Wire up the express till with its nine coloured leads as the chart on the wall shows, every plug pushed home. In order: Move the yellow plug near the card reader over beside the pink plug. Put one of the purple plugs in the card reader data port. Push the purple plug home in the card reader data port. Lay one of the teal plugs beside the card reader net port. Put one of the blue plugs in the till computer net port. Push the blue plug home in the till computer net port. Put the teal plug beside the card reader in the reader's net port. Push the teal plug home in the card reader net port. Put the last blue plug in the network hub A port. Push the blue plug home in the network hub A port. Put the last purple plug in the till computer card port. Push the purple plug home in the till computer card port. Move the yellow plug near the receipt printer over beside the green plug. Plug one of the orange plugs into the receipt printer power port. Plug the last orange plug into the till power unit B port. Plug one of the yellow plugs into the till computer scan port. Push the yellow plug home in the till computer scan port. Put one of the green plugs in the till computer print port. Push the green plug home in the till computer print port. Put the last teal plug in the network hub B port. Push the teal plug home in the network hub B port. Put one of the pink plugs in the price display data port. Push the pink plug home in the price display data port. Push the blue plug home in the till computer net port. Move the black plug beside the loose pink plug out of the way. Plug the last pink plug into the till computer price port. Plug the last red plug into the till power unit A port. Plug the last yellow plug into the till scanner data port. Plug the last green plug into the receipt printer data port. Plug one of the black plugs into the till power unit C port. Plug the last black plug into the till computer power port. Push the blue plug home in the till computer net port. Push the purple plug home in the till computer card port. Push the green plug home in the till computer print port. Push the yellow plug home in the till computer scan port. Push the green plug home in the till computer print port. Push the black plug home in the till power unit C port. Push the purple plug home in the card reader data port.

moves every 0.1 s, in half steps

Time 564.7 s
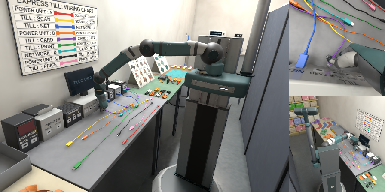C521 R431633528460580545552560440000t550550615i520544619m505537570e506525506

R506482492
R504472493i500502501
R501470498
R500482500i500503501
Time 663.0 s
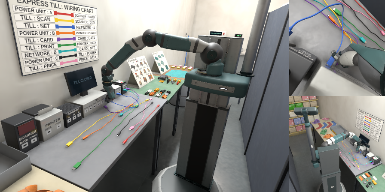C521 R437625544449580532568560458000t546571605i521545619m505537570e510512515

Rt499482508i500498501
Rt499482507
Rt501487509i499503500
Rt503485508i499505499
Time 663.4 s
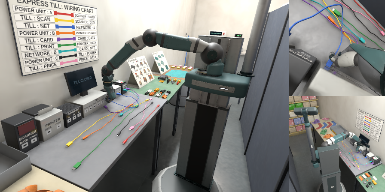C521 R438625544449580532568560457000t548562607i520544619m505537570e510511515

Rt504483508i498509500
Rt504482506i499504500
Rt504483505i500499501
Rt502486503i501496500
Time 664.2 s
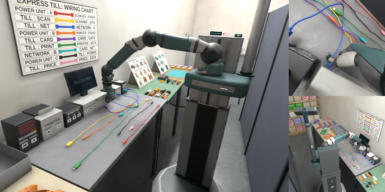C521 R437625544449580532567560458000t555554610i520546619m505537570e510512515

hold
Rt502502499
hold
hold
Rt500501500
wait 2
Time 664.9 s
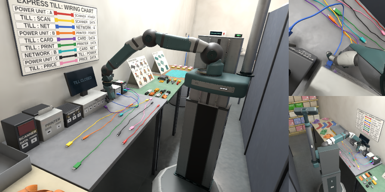C521 R437625544449580532568560458000t558557609i520546619m505537570e510512515

R504500499
R506500499
R506500499
hold
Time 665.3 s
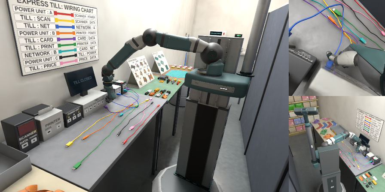C521 R438625544449580532567560458000t558558609i520546619m505537570e510511515

hold
hold
Rt500496502
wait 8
Rt490499504
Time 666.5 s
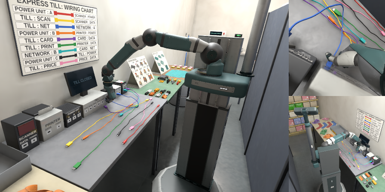C521 R438625544449580532568560458000t558554611i520546619m505537570e510511515

hold
hold
Rt493499502
Rt498500498i501499500
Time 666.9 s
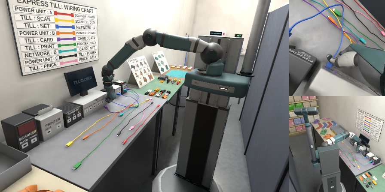C521 R438625544449580532568560458000t550553614i520546619m505537570e510511515

Rt500496499i501498501
Rt501494500
Rt501495499
Rt500499498
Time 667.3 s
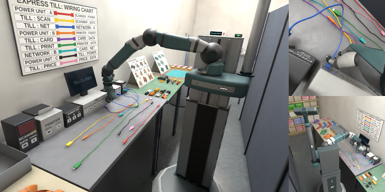C521 R438625544449580532567560458000t552548612i521545621m505537570e510511515

R498500500
Rt492508503i499501498
Rt494516499i498502498
Rt494523494i498504498
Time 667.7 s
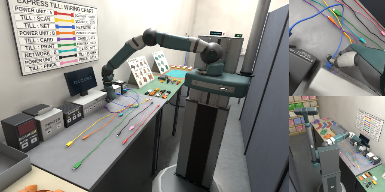C521 R438624544449580532567561458000t550554613i520546619m505537570e510511515

R500502500t492523490i498503498
R498504499t493516491i500501500
Rt497498500i501499502
R498500500t500481507i502498502
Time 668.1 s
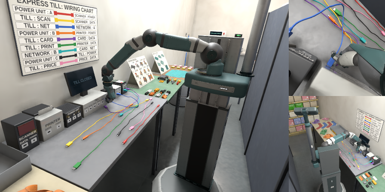C521 R438625544449580532568560458000t546569606i520547619m505537570e510512515

R498500499t500482507i502495501
Rt500482506i501494500
Rt502482505
Rt503481504
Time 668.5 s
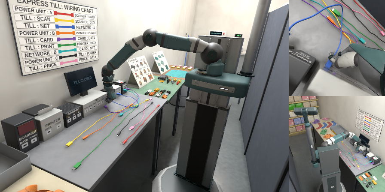C521 R439625544449580532568560457000t548559606i521543620m505537570e510511515

Rt505479505i499499499
R487500507t506482505i499503498
hold
R495502503t492513504i499506500
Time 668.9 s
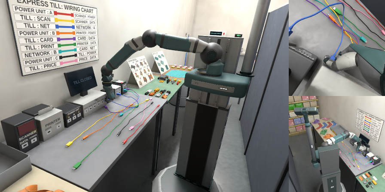C521 R437625545449580532567560457000t554541610i520543618m505537570e510513515

R500498500t487521502i499507502
Rt486522501i500502502
Rt489523494i501499501
Rt493524489i501494500
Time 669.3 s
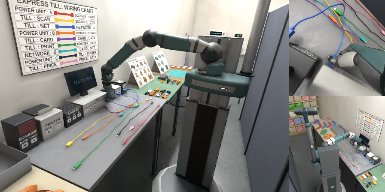C521 R436624545448580532567561458000t548553615i520550621m505537570e510512516

Rt493521489i500489497
Rt494510496i499485495
R501506498t498495501i497483491
Rt500483505i496483489
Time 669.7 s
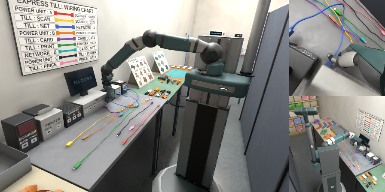C521 R437625544449580532568560458000t551555613i520539618m505537570e510513515

Rt501481504i498491492
Rt502480503i500502498
Rt503484501i502513503
Rt501506498i500515504
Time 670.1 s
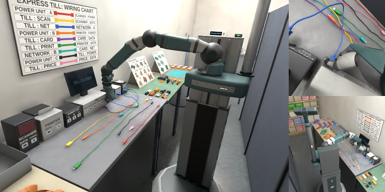C521 R437625544449580532568560458000t553538615i520542616m505537570e510513515

Rt497522492i499515506
Rt497522492i500503503
Rt498515493i501497501
Rt498508496i501494499
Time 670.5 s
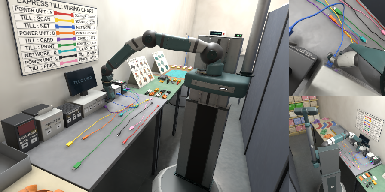C521 R437625545449580532567560458000t551557608i520549620m505537570e510513515

Ri501492499
Ri500490498
Ri499489497
R504498499i498489495
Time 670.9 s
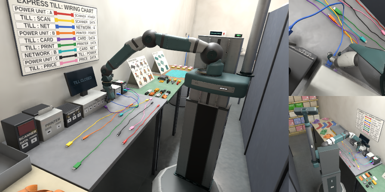C521 R437625544449580532568560458000t553557608i521541620m505537570e510513515

R508498498i498493495
R510500498i499501498
R510500498
Rt509504494i501517507
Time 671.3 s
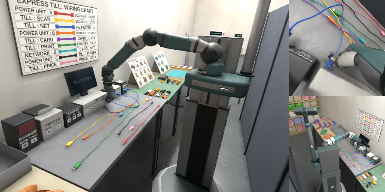C521 R438625544449580532568560458000t550561607i520539616m505537570e510511515

Rt512503493i501520508
Ri504521508
Rt507502495i507515505
Ri505502501
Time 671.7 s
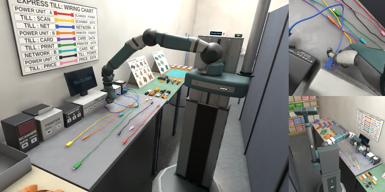C521 R438625544449580532568560458000t563564599i524562625m505537570e510511515

Rt497498505i499488497
Rt494487513i495480493
hold
R500498500t497489508
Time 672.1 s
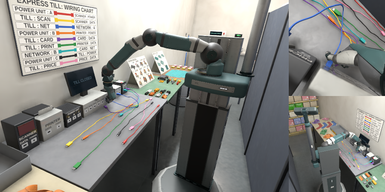C521 R438625544449580532567560458000t558554610i521544619m505537570e510511515

Rt500494504
Ri500498499
Rt501497502
hold
hold
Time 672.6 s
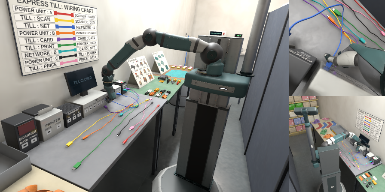C521 R438625544449580532568560458000t559549613i521542618m505537570e510511515

hold
Rt488499504
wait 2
Rt491500502
Rt496500499
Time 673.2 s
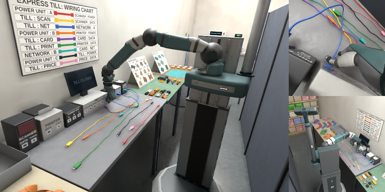C521 R439625544449580532567560457000t551547617i521542618m505537570e510511515

Rt501497499
Rt501495499
Rt501496499
Rt501500498
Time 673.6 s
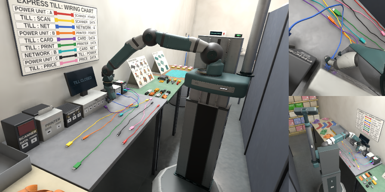C521 R438625544449580532567560458000t553543614i521542618m505537570e510511515

hold
Rt494504504
hold
Rt493504504
R498500500t492508500
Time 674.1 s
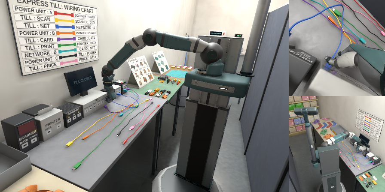C521 R438625544449580532567560458000t551545617i521542618m505537570e510511515

R496500501t497511495
R496502501t498506496
R496502501t499502498
Rt500499498
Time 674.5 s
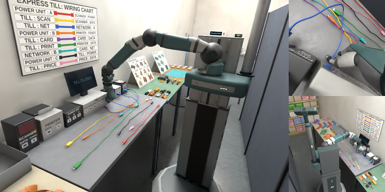C521 R438625544449580532568560458000t552548615i521542618m505537570e510511515

Rt500499498
hold
Rt493501505
Rt496506502
R496500501t498511499
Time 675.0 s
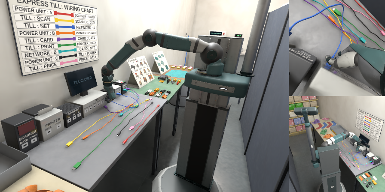C521 R438625544449580532567560458000t551547616i521542618m505537570e510511515

R492500502t497513495
Rt497510495
Rt499501498
hold
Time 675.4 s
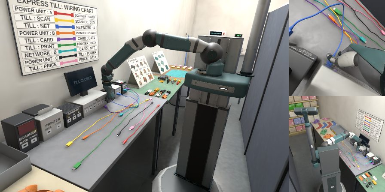C521 R437624544449580532568560458000t552554612i521542618m505537570e510512515

hold
Rt489492508
Rt501493503
Rt502493501
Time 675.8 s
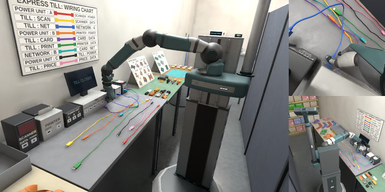C521 R437625544449580532567560458000t551548616i521541618m505537570e510512515

Rt501494499
Rt501494499
Rt501502500
Rt504504500
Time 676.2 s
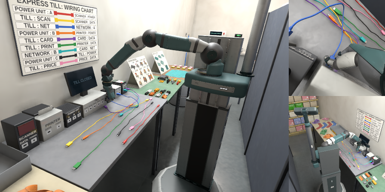C521 R437625544449580532567560458000t554544615i521541618m505537570e510512515

Rt506505499
Rt506503498
hold
Rt502501499
hold
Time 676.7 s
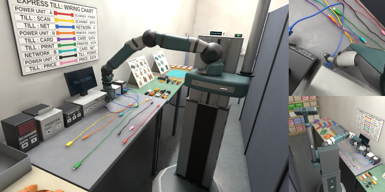C521 R437625544449580532568560458000t561548613i521541618m505537570e510512515

Rt494504501i501503502
Rt499504499i501505504
Ri502506505
Ri501506504
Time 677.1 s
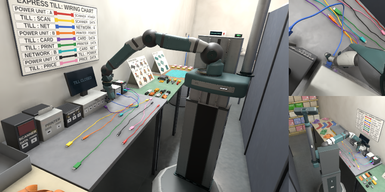C521 R437625544449580532568560458000t559551612i522545621m505537570e510512515

Ri501503502
Ri500499499
Ri499495496
Ri499495495
R500500502i498495495
Ri499496495
Ri499498498
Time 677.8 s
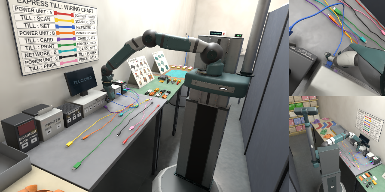C521 R437625544449580532567560458000t560552612i521541617m505537570e510512515

Ri500501502
Ri500502504
Ri500504505
Ri501505505
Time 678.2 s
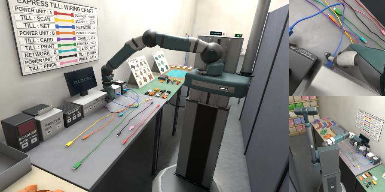C521 R437625545449580532567560458000t560552612i520542619m505537570e510512515

Ri502506504
R501500498i503504502
R505500495i503501498
R507502496i503501498
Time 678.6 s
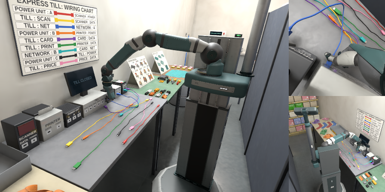C521 R437625544449580532568560458000t560552612i523546622m505537570e510512515

R509500496i501501498
R510500498i498498496
R508500498i497496497
Ri497493497
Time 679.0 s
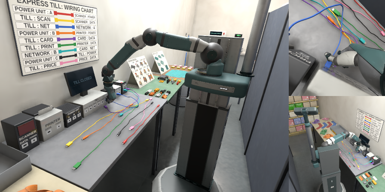C521 R439625543449580532567560458000t560552612i522544617m505537570e510510515

Ri499498501
Ri500502502
Ri500504503
R500500502
